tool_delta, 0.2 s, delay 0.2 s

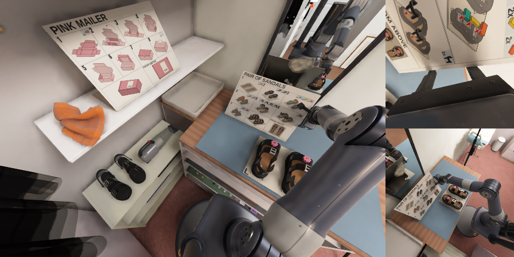R 638 563 478, 38 75 54, 44 -66 61, 72. Base. Camera 708, 0 81 59, 100 0 0

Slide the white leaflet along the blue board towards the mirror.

R495500501500500499499 B500500500
